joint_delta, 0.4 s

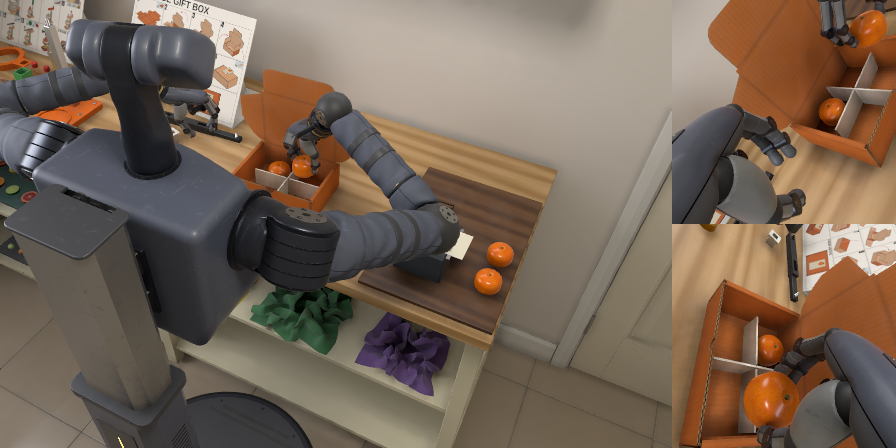R joints 61 26 -61 106 62 -74 0, 507 7 938, 9 -4 -99, 38 92 -1, 48, tips 15 13 124, 24 76 125, 6 75 125, -11 43 56, -22 42 51. L joints 35 78 -34 128 75 -53 11, 463 258 972, 12 -8 -99, -81 57 -14, 31, tips 15 -24 124, 24 -70 125, 7 -70 125, -10 -40 66, -21 -39 60. Torso joints 672. Base. Camera -452 -531 1815, 65 31 -70, 45 -89 2

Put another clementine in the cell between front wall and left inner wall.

R497363449424413509570485t501512499i499493499m500495499r500500500l500500500 L500500500500500500500499t500500500i500500500m500500500r500500500l500500500 B500500500
